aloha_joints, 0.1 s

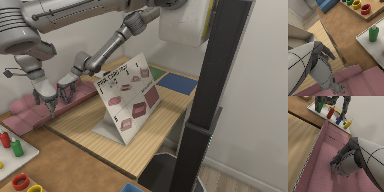R joints 59 -1 -100 55 55 -16 16, 561 236 25, 2 8 -100, 29 95 8, 0, tips 18 44 132, 24 55 136, 6 53 135, -11 55 131. L joints 44 65 -76 101 85 -77 -135, 489 410 97, 26 0 -97, 97 2 26, 57, tips 10 -1 134, 16 -101 135, 7 -47 80, -11 -44 71. Torso joints 940. Base. Camera -196 785 630, 40 -74 -54, -86 -51 7
[0.773, 1.133, -1.321, 1.764, 1.481, -1.347, -2.359, 0.55, 0.010, -0.001, 0.134, 0.016, -0.101, 0.135, 0.007, -0.047, 0.080, -0.011, -0.044, 0.071, 1.031, -0.023, -1.741, 0.966, 0.966, -0.286, 0.287, 0.00, 0.018, 0.044, 0.132, 0.024, 0.055, 0.136, 0.006, 0.053, 0.135, -0.011, 0.055, 0.131, 0.940, 0.000, 0.000, 0.000]

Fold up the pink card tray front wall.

[0.756, 1.147, -1.324, 1.773, 1.473, -1.332, -2.366, 0.54, 0.011, -0.001, 0.134, 0.016, -0.100, 0.136, 0.007, -0.047, 0.080, -0.011, -0.044, 0.071, 1.039, -0.068, -1.741, 0.929, 1.064, -0.297, 0.169, 0.00, 0.018, 0.045, 0.132, 0.024, 0.052, 0.135, 0.006, 0.052, 0.134, -0.011, 0.056, 0.131, 0.941, 0.000, 0.000, 0.000]
